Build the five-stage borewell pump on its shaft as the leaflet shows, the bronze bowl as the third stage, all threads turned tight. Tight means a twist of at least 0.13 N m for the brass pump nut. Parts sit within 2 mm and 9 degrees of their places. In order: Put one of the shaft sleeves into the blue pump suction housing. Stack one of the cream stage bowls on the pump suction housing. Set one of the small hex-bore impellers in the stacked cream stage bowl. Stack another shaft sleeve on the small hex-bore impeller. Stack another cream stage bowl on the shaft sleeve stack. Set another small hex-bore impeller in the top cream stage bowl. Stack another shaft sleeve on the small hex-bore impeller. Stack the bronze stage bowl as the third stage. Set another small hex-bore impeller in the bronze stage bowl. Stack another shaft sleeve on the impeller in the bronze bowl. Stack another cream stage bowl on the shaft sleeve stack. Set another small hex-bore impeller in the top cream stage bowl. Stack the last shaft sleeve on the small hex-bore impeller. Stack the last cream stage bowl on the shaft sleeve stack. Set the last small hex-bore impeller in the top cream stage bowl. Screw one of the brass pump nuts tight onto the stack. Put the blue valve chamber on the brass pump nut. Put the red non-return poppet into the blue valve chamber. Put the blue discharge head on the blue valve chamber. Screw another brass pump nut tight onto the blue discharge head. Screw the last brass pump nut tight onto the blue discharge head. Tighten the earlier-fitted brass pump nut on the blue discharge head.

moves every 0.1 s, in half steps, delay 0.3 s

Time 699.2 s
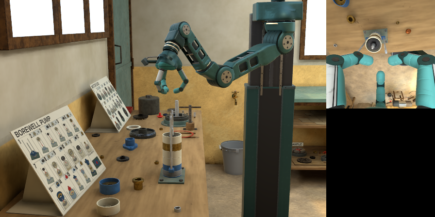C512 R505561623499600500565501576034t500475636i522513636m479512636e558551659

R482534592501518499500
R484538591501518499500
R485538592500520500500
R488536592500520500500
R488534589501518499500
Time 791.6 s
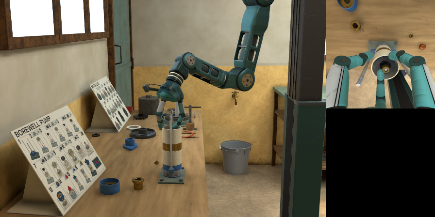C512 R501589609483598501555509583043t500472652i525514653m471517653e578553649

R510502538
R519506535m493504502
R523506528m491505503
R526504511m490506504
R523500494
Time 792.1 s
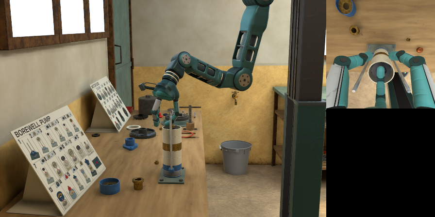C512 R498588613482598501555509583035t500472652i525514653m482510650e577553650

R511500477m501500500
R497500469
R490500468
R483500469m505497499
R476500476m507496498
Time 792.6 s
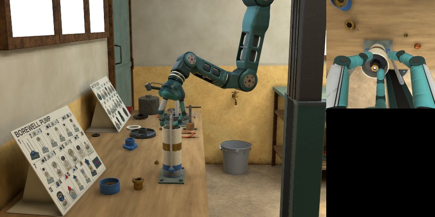C512 R504588615482598501555509583043t500472652i525514653m472516654e582554652

R473500487m508495498
R477500506m508495497
R487498521m502499499
R500498531m499501500
R512500537
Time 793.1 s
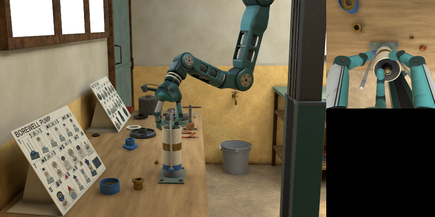C512 R500589608483598501555508583041t500472652i525514653m475514653e577553649

R519504535m494504503
R521506530m492505503
R526504511m491505503
R527502493
R525500477m499500500
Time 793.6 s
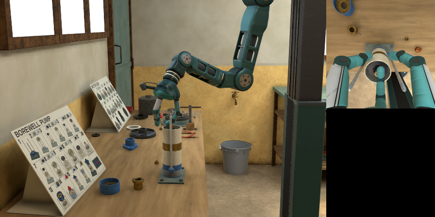C512 R499588615482598501555509583036t500472652i525514653m481511650e578554651

R521500470m502499500
R513500482m503498499
R504500493
hold
hold
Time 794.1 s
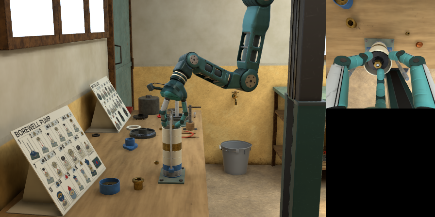C512 R506589613482598501555509583042t500472652i525514653m473515653e583555652

R500504500501482479500t500503500i497498500m502499500
R501508499505464458500t500505500i495497500m504498500
R496506499505458449500
R494504500503460452500t500502499i497498499m503498499
R497500500501476470500t500506498i492496497m508496497
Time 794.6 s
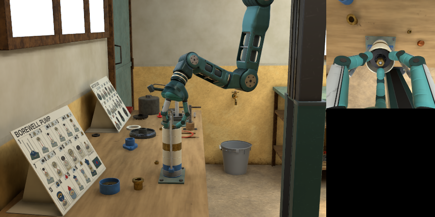C512 R507589612488599501551505586040t500472652i524514653m476514652e580554651

R500498500501492490500t500501500i501500500m501499500
R504498501t500500501i501501501
hold
hold
Rt500499500
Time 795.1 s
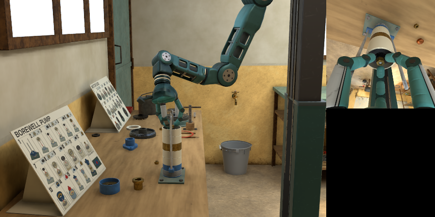C512 R507590612520598505524490596024t500479651i517510651m483510651e561548646

R496502499
R496502499
hold
hold
Rt500503500i497498500m502499500
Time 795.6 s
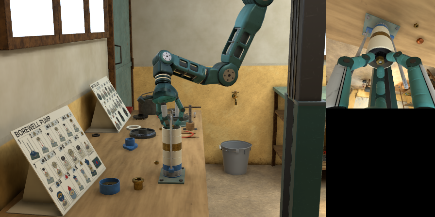C512 R507590612520598505525490596029t500477652i520511653m480511652e561548646

Rt500505500i495497500m503498500
hold
Rt500505500i495497500m504498500
Rt500505500i495497500m504498500
Rt500505500i495497500
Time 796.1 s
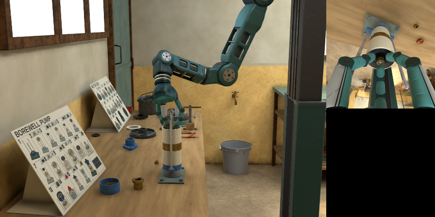C512 R507590612519598505525490596026t500479652i518510653m481511652e561548646

Rt500505500i497498500m499500500
Rt500504498i493496496m505497497
Rt500512493i483490488m517490490
Rt500516490i478487484m522487486
R500500500500502500500i479488486m521488487
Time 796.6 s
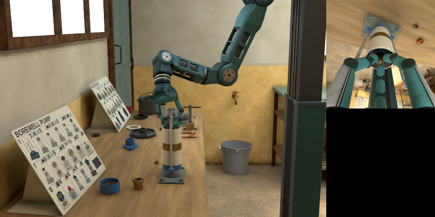C512 R507590612519598505525490596016t500485653i513508654m484509653e561548646

R500498500500514500500t500515492
R501498501500528500500m521488487
R501498501500534500500t500515492i479488486
R500498500500534500500t500516491i478488485m522487486
R500498500500534500500i478488485
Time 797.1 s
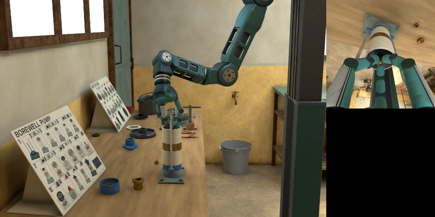C512 R507590612520598505529490595012t500487651i511506652m486508652e562548646

R500498500500536500500i477487485
R500498500500536500500t500518490i476486483m524486484
R500498500500534500500i475486482
R500498500500534500500t500520488i473485480m527484481
R501498499500532500500i473485480
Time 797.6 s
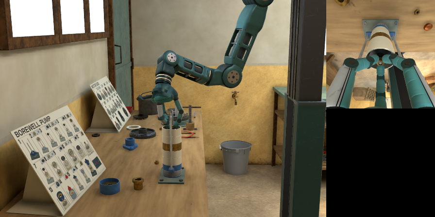C512 R507590612520598498558490581012t500487651i511506652m486508652e566550648

R501498499500520500500i473485480
hold
hold
Rt500516492i479488486m521488487
Rt500505497i492496496m508496496
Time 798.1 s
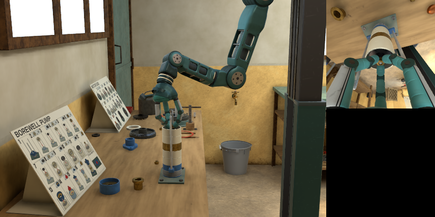C512 R507590612519598492579490561011t500487651i511506652m486508651e570551648

Rt500499500i501500500m499500500
Rt500499500
Rt500498500i501501500m499501500
Rt500498499i501501499m498501499
Rt500494500i505503499m495503500
Rt500493500i507504499m494503500
Rt500494501m497502501
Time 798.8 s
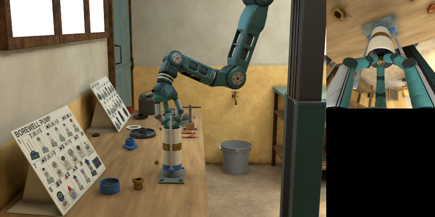C512 R507590612519598492579490561017t500485652i514508653m484509652e570551648

Ri503502501
R500500500500496500500
R500500500500476500500
R499500499500454500500
R497500497500444500500
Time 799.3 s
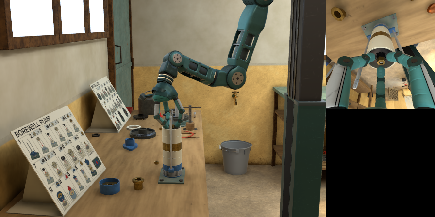C512 R507590612519598492578490561030t500477652i521512652m480512652e570551648

R499500499500442500500
R499500499500442500500
R500500500500446500500
R500498500499468499500
R500500500499490499500
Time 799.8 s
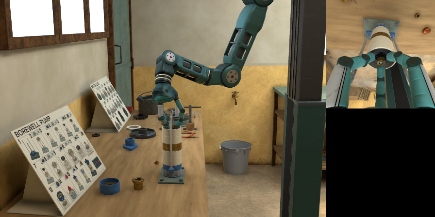C512 R507590612520598502544490589030t500477652i520512653m480512652e564549647

hold
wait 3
R501500501
R503498500
hold
R500500500
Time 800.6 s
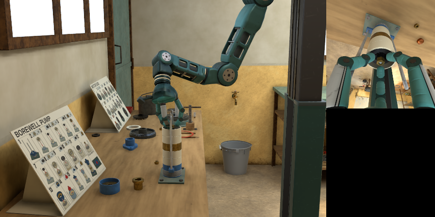C512 R507590612520598505525490596029t500477652i520511653m480512652e561548646

hold
hold
Rt500504500i495497500m504498500
hold
Rt500504500m504497500
Rt500504501i495497500m505497500
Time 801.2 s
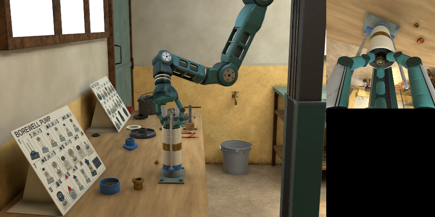C512 R507590612520598505525490596029t500477652i520511653m480512652e561548646

Rt500504501i495497500
Rt500505500i495497500m505497500
Rt500502499i498499499m501499499
Rt500509495i488493493m512493493
Rt500518490i477487484m522487485
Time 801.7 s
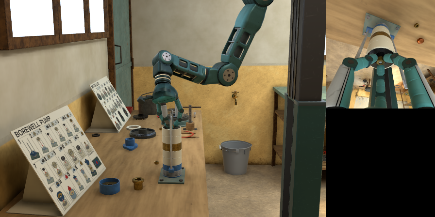C512 R507590612520598505525490596017t500483653i514508653m485509653e561548646

Rt500524486i470483477m529483478
R500498500500508500500t500522487m528484479
R500498500500522500500i472484479
R501498501500532500500
R501498501500536500500t500516492i479488486m521488486
R501498501500536500500t500515492i480489487m520489487
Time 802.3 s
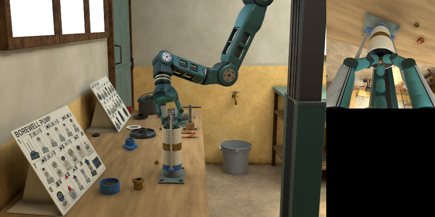C512 R507590612520598505527490596012t500486652i512507652m487507652e562548646

R501498501500536500500
R501498501500536500500
R501498501500536500500t500517490i477487484m523487484
R500498500500528500500t500520489i475486482m525486482
R500498500t500522487i472484479m528484479
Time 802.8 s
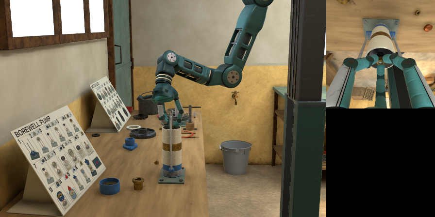C512 R507590612520598498556490582012t500486652i512507652m487507652e566550648

hold
hold
hold
hold
R500496500
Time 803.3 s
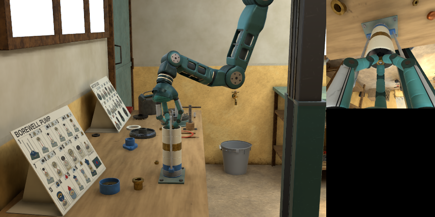C512 R507590612520598494571490570012t500486652i512507652m487507652e569551648

hold
R500496500500502500500
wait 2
Rt500511494i485492491m515491491
Rt500501500i499500500m501500500
Rt500499500i501500500m499500500
Rt500499500i501501500m499501500
Rt500498499i501501499m499501499
Rt500498499i501501499m498501499
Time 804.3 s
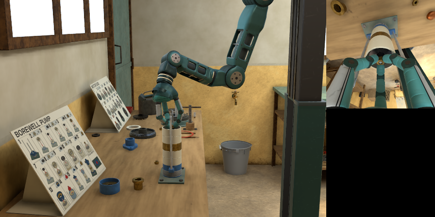C512 R507590612519598494571490570013t500485652i512507652m487508652e569551648

Rt500493500i506504500m495503500
Rt500494501
hold
Ri502501500
R501500499500484500500
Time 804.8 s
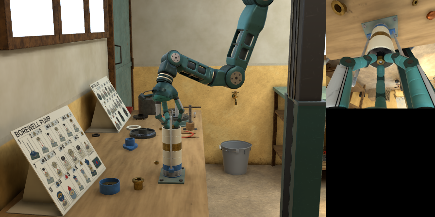C512 R507590612520598494571490569024t500480652i517510652m483510652e569551648

R501500499500454500500
R499500499500434500500
R499500499500430500500
R499500499500446500500
R499498499500474500500
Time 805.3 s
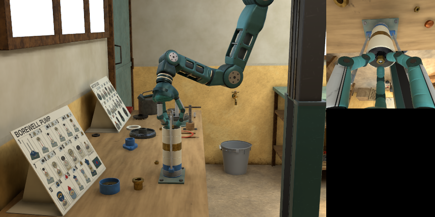C512 R508590612520598499554490584030t500477653i520512653m480512653e567550648

hold
hold
hold
hold
R500502500
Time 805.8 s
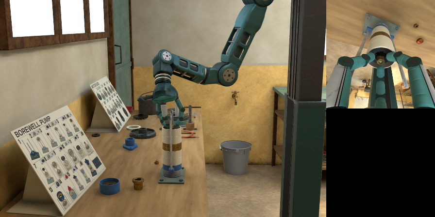C512 R507590612519598505524490596030t500477653i520512653m480512653e561548646

R500504500
hold
hold
hold
Rt500505500i496497500m505497500
hold
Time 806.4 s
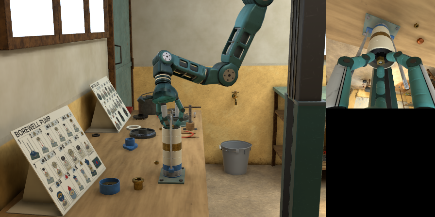C512 R507590612520598505525490596030t500477653i520512653m480512653e561548646

Rt500505500
Rt500505500i495497500m505497500
Rt500505500i495497500m505497500
Rt500505500m505497500
Rt500502499i498499499m503498498
Rt500510495i488493493m513492492
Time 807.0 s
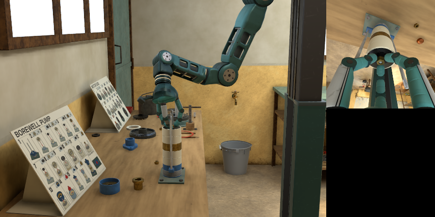C512 R507590612520598505525490596019t500483653i516509653m485509653e561548646

Rt500518489i477487484m524486483
Rt500524485i471483478m530483477
R499498501500506500500t500523486i472484479m529483478
R499498501500520500500t500522487
R499498501500532500500i473485480
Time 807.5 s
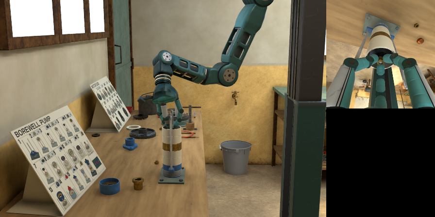C512 R507590612520598505525490596013t500486652i513507652m487507653e561548646

R499498501500534500500
R500498503500534500500
R501498501500536500500
R500498500500536500500
R500498500500534500500
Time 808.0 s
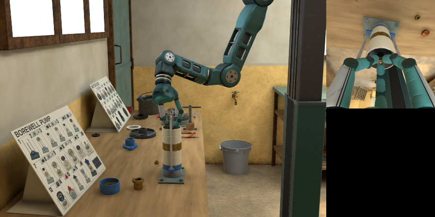C512 R507590612520598501547490588011t500487651i512507651m487507652e564549647

R501498501500534500500
R501498501500534500500
R500498500500526500500
R500498500500514500500
hold
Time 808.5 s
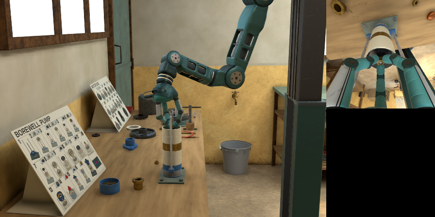C512 R507590612519598494573490568011t500487651i512507651m488507652e569551648

hold
Rt500521488i474486481
hold
R500496500
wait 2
Rt500511495i486492492m516491491
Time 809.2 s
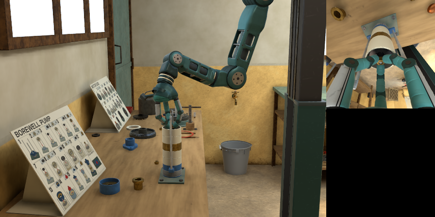C512 R507590612519598492579490561011t500487651i512507651m488507652e570551648

Rt500499500i499500500m501500500
Ri501500500m499500500
Rt500499500i501501500m499501500
R501498499t500499499i501501499m499501499
Rt500498499i502501499m498501499
R501500501t500493500i506503500m494503499
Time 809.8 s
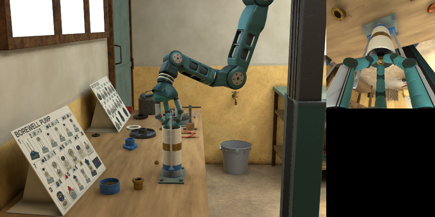C512 R507590612519598492579490561015t500485652i514508652m486508653e570551648

Ri507504500
Ri505503501
Ri502501501
hold
Rt500499500
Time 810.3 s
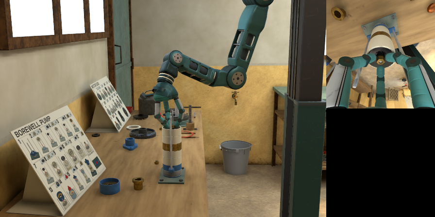C512 R507590612519598492579490561028t500478652i519511652m481511652e570551648

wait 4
R500502500
hold
hold
hold
R500500500500476500500
R500500497500450500500
R497500497500442500500
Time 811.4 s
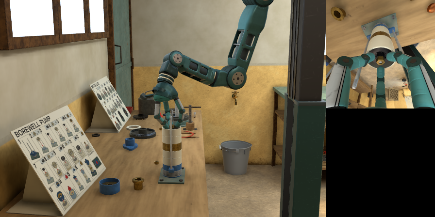C512 R508590612519598492579490561030t500477652i520512653m480512652e570551648

R497498497500442500500
R499498499500442500500
R500500500500446500500
R500500500499468499500
R500500500499490499500
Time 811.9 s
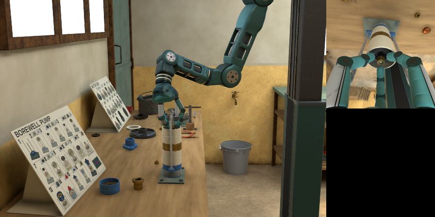C512 R507590612520598501543490590030t500477652i520512653m480512652e565549647

hold
hold
Rt500504501i495497500m504498501
hold
Rt500504500m504498500
Rt500506500i495497500m505497500
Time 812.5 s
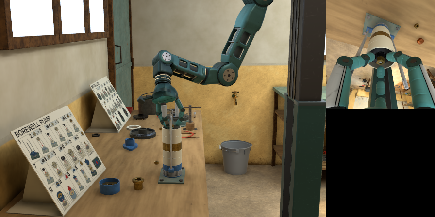C512 R507590612520598505524490596030t500477652i520512653m480512652e561548646

Rt500506500i495497500m506497500
Rt500505500i495497500m505497500
Rt500502499i497498499m502499499
Rt500510495i487492492m513493492
Rt500518490i477487484m523487484
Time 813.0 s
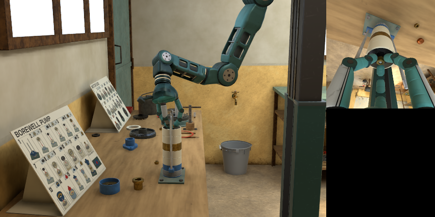C512 R507590612520598505525490596017t500483653i514508653m485509653e561548646

Rt500524486i471483477m529483478
R501498499500508500500i472484479
R501498501500522500500
R501498501500532500500t500522487
R501498501500536500500
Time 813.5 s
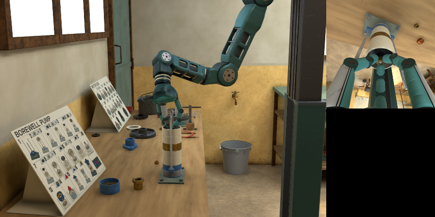C512 R507590612520598505525490596013t500485652i512507652m487508652e561548646

R501498501500536500500
R501498501500536500500
R503498500500536500500
R503498497501536499500i475485481
R504498496501526499500
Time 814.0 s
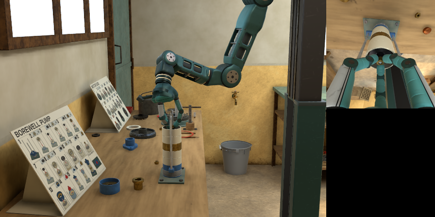C512 R507590612520598499552490585013t500485652i512507652m486508653e565549647

R503498494500512500500
Ri476487482m529482477
hold
R501498496
R501500499500500500500
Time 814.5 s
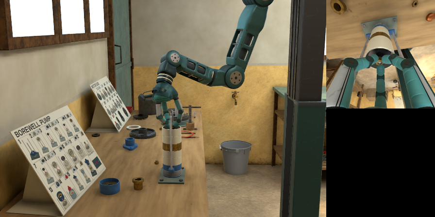C512 R507590613520598494570490571012t500485652i510506651m486508653e568551648

Rm529482478
Rm529482478
Rm529482478
R500500500500500500500i476487483m529482478
Ri476487483m529482478
Rm529481478
Ri476487483m529481478
Rt500516492i483491489m521486486
Rt500505498i495497498m507496497
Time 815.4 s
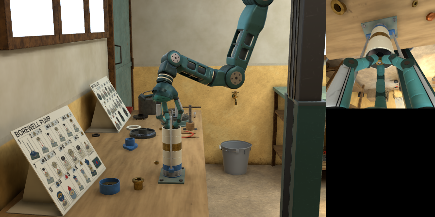C512 R507590613519598494570490571012t500485652i510506651m486508652e569551648

Rt500499500i501500500m499500500
Rt500499500i501501500
Rt500498499i501501499m499501499
Rt500498499i502501499m499501499
Rt500494500i507504500m495503500
Rt500494501i509505501m495503500
Ri506504501m497502500
Rt500499500
hold
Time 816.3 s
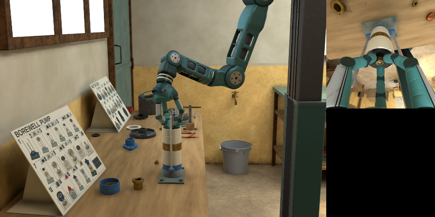C512 R507590613520598494570490571023t500479652i515509651m482510653e568551648

hold
R500466497t500496500i504502501m497502500
R501430496500498500500t500491500i509505500m492504500
R499408496501496501500t500486500i513507500m488507500
R491402494501496501500t500483500i515509500m485509500
R463420486501494504500t500482500i516509500m484509500
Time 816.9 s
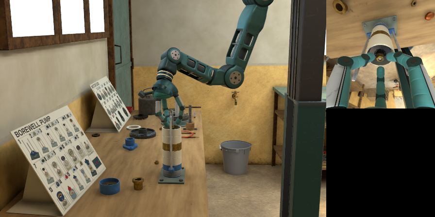C512 R507585612519598494570490571033t500475652i521512652m479512652e568550648

R432446472501492510500t500484500i515508500m485509500
R412466464501490510500m490506500
R405476462501490510500
R404480461503490511500
R404482461501490513500
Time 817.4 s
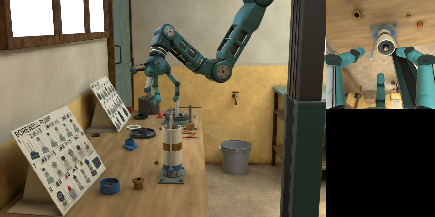C512 R499566609515599496567493574076t500453653i540523652m460523653e554544643

R404482461501490513500
R406482464501490513500
R419486468500492511500
R435490475499494510500
R463494486499496507500
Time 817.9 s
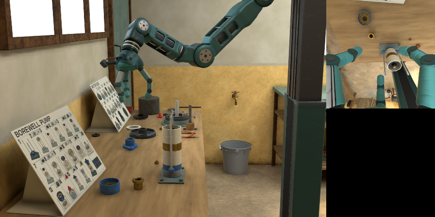C512 R470559597505600500559497581088t500448652i545526652m455526653e536528635

hold
hold
R501500501
B499500500
B491500500
